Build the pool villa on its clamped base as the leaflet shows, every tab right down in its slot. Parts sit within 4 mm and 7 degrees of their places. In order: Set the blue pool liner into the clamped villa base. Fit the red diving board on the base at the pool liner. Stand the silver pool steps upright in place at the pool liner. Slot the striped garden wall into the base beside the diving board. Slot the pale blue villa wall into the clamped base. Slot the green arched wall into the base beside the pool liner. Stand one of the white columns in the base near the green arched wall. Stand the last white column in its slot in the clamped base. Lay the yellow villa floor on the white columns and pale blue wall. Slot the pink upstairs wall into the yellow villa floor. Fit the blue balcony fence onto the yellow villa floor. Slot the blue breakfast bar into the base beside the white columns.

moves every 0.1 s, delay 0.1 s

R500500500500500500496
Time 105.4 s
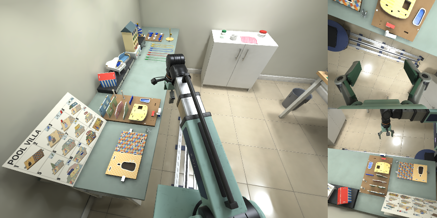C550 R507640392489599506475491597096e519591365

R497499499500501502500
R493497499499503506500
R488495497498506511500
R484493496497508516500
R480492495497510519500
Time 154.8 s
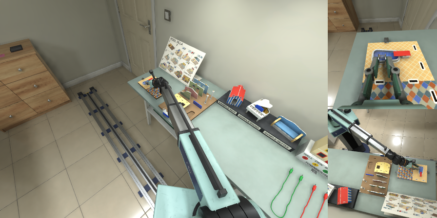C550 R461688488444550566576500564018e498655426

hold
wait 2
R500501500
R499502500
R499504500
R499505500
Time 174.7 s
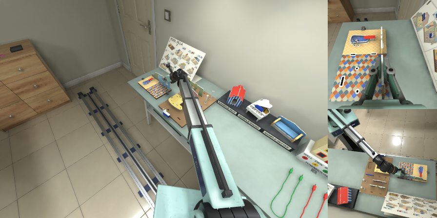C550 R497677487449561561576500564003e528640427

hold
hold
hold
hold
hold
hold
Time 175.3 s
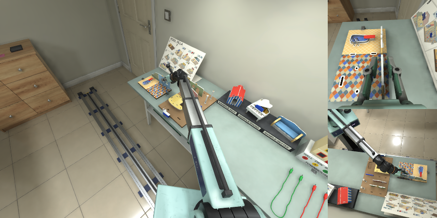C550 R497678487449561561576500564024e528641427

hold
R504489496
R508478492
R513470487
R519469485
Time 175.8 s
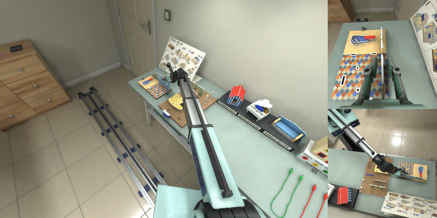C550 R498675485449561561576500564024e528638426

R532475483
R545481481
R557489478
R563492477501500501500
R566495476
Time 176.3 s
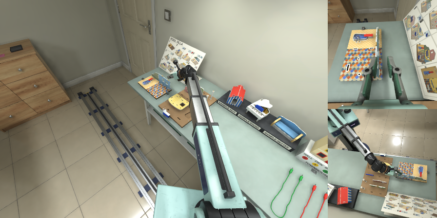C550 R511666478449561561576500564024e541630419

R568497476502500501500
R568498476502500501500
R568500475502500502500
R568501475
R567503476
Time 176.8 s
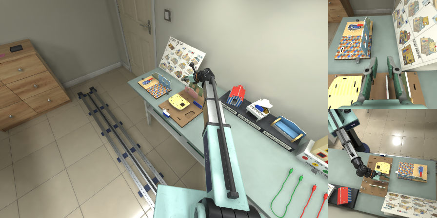C550 R539664469448558562576500564024e565630408

R561505478
R552507482
R537511488
R523513494
R511511498
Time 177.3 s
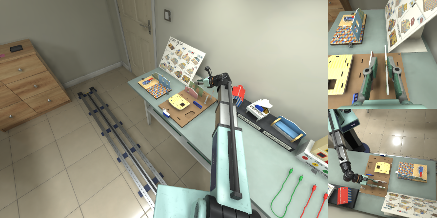C550 R562666460447557563576500564024e585632401

R504507500
hold
hold
hold
R498507503
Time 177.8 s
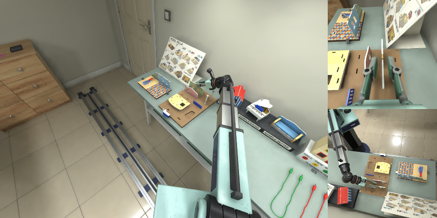C550 R565669460447557563576500564024e588634400

R495514506
R494519508
R493519508
R494518507
R494516506
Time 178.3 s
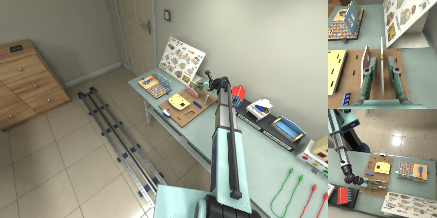C550 R563675462447557563577500564024e586639402

R496511504
hold
hold
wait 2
R500500500500500500476
hold
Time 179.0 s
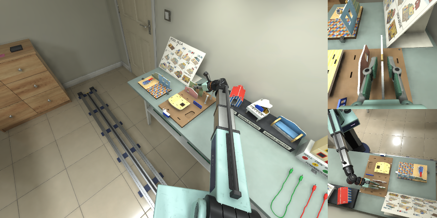C550 R562678463447557563577500564024e585642404

hold
hold
hold
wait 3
R500492500
R500483500
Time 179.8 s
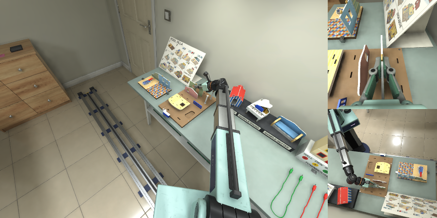C550 R562678463447557563577500564003e585642404

R498470501501500500500
R494461502503500500500
R484456505508502501500
R475457507513505502500
R470462509516510504500
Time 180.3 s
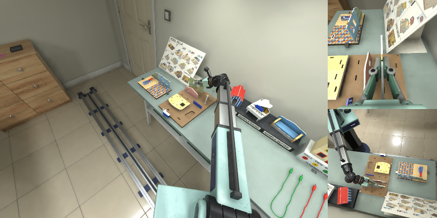C550 R560667464448556565577498564003e583633403

R468469510518514505500
R468475511518516507500
R468478510518518507500
R467480510516519508500
R465482510515520508500
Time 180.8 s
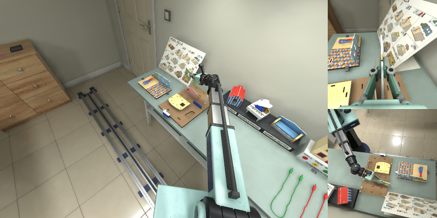C550 R547654468458535584587490548003e567632396

R463483511513521509500
R462484512512522509500
R461486512509522509500
R460487512507523509500
R459488512505523509500
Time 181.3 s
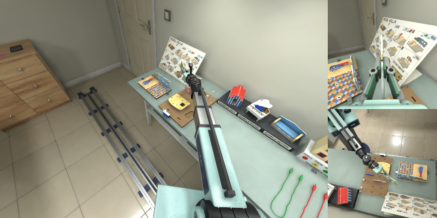C550 R532647473482514597598495519003e542636393

R458490511503524510500
R458492511500524510500
R459494511497524509500
R459496511495524509500
R460498511493524509500
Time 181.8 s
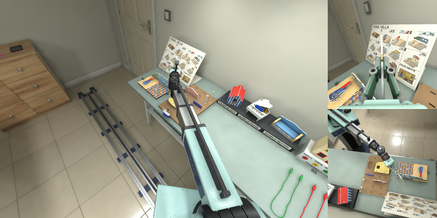C550 R515643478513510599599508486003e512635398

R460499510491523509500
R461501510489522508500
R463503509487521508500
R464504508486520508500
R465506508485520507500
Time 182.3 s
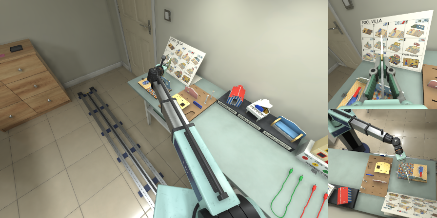C550 R501642482539523589589516457003e484627409

R466506508484519507500
R465508508482518506500
R465512508481517506500
R463519508483513504500
R463525509485509502500
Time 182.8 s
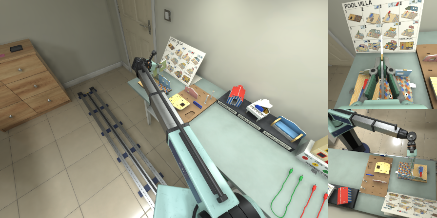C550 R485646486559548565570510430003e462619426

R471528507490505501500
R481527505494502500500
R492518502
R497510501
R499504500
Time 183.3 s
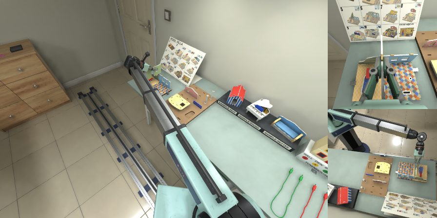C550 R475655488563557553564500423003e450623436

hold
hold
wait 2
R500501501
R500503501
R500505500
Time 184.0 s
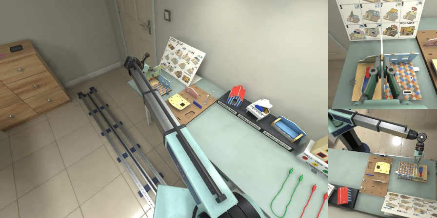C550 R474657489563557553564500424003e450624436

R500507500
R500510500
R500514500
R500518500
R500522500
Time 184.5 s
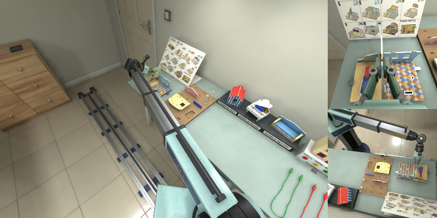C550 R474661489563557553564500424003e450627436

R500526500
R500527500
R500526500
R500523500
R500520500
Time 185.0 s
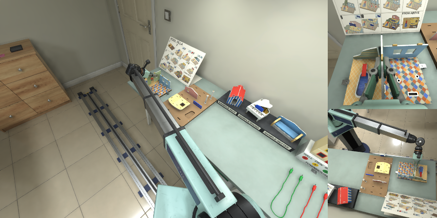C550 R474671489563557553564500424003e450635436

R500516500
R500513500
R500511500
R500509500
R500508500
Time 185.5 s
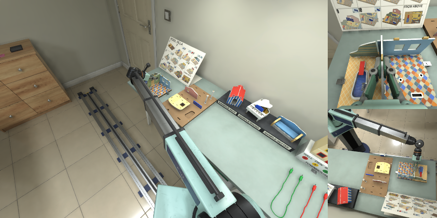C550 R474677489563557553564500424003e450641436

R500507500
hold
hold
R500502500499500500518
hold
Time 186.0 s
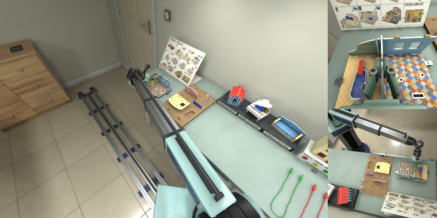C550 R474678489563557553565500424003e450643436

hold
hold
hold
hold
R496489496500500500504
R492478493
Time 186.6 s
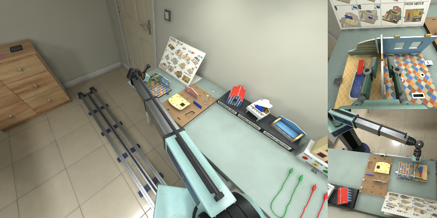C550 R474679489563557553565500424024e450644436

R490470489
R493469487
R506474483
R521481479
R538489473500499500500
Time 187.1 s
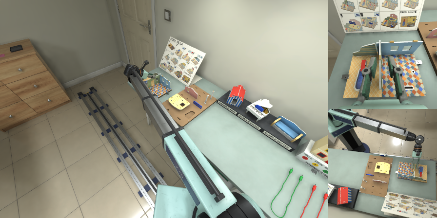C550 R473668483563557553565500424028e448634432

R550493469500497500500
R556497467500495500500
R557499467500493500500
R556502468500491500500
R555503468500489500500
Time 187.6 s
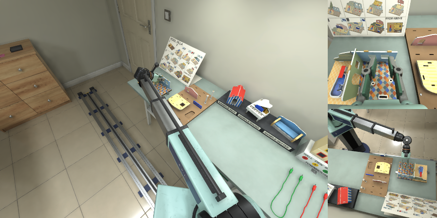C550 R493666471559558556569500428028e467632418

R555505467500488500500
R556505467500488500500
R557507466500488500500
R558507465500488500500
R560508464500487500500
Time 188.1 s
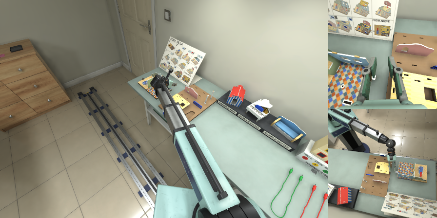C550 R516668458549558565580500440028e493633399

R560508464501487500500
R560509463501487500500
R560510463500487500500
R560511463500488500500
R560511463500489500500
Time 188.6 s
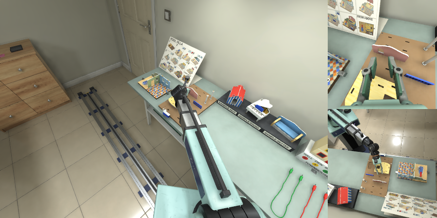C550 R541672443536558573590500456028e521636378

R560512463500491500500
R559512463500493499500
R556512467
R551511473
R540510484500500500500
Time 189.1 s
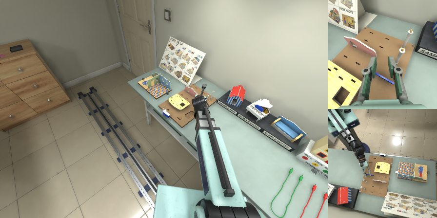C550 R565677428528557577594500466028e545640361

R529508494
R517505500
hold
hold
hold
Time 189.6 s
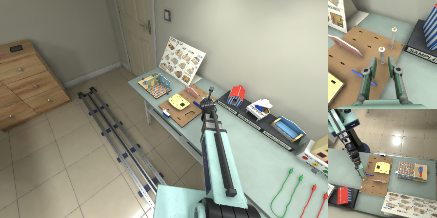C550 R574679426528557577594500466028e555642358

hold
R502502507
R504503514
R506504518
R506503517
R504502511
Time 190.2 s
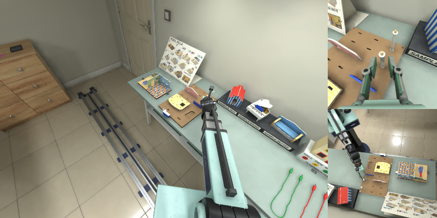C550 R576680430528557577594500466028e556643361

R502501506
hold
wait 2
R500500500500500500472
hold
hold
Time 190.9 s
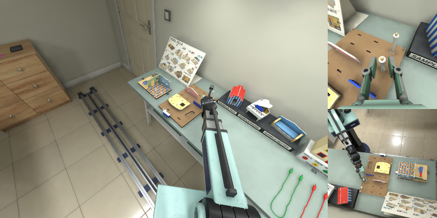C550 R576680432528557577594500466028e557643364

hold
hold
hold
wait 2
R500492500
R500483500
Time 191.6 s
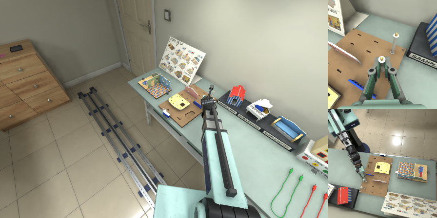C550 R576680432528557577594500466008e557643364

R497471501
R492464503
R477462509
R461464516
R447471523
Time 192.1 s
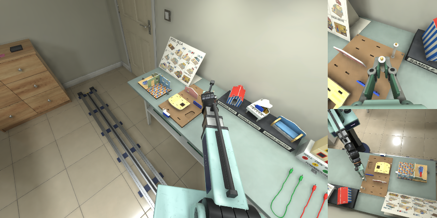C550 R574670433528558577594500466008e555634365

R439479526
R434486528
R432492528
R431497528
R432501528
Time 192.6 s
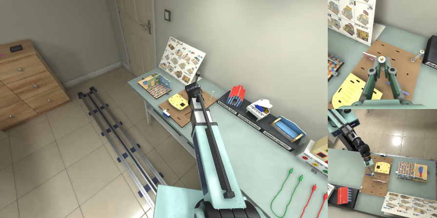C550 R550661443528557577594500466008e535627375

R432504528
R432507528
R432509528
R432511528
R432512528
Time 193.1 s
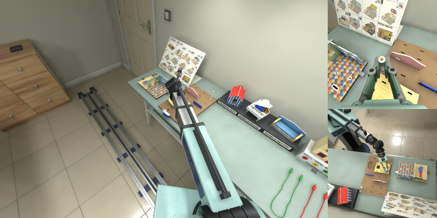C550 R522663455528557577594500466008e511629387

R432514528
R433516528
R434518527
R438520526
R444522523
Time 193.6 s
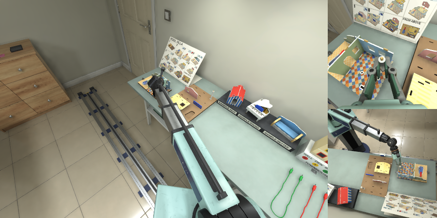C550 R495669466528557577594500466008e487634399

R458523517
R473522511
R486516505
hold
R498503501
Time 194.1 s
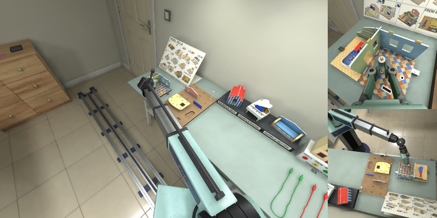C550 R478677473528557577594500466008e472642407

hold
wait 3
R500501500
R500502500
R500504500
R500505500
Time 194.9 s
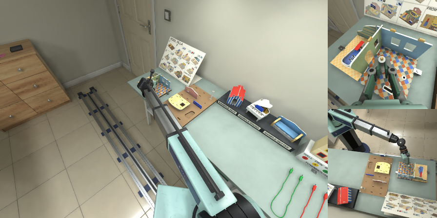C550 R478678473528557577594500466008e472643407

R500506500
R500506500
R500506500
R500504500
hold
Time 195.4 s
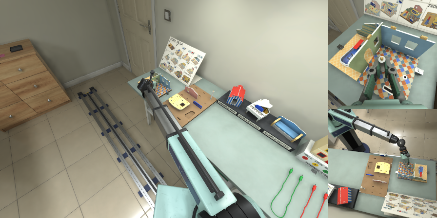C550 R478680473528557577594500466008e472644407

R500502500
hold
hold
R500502500499500500519
hold
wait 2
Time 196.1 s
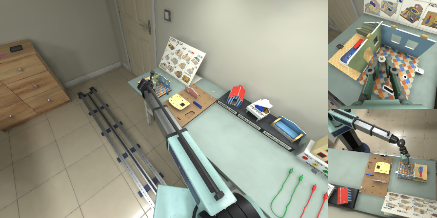C550 R478681473528557577594500466023e472645407

hold
hold
hold
hold
hold
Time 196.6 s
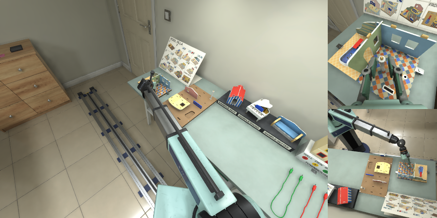C550 R478681473528558577594500466027e472645407

hold
R497498490
R494496481
R498494475
R507493476
R524492478
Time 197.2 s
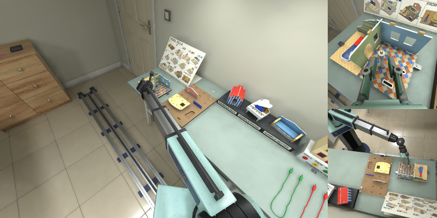C550 R477680469528558577594500466027e471644403

R540491480
R554491481
R562490482
R566491482
R568491482
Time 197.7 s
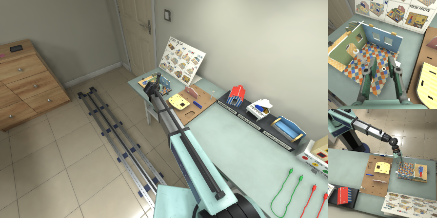C550 R492677460528558577594500466027e485641394

R569492481
R569492481
R569493481
R568495481
R568496480
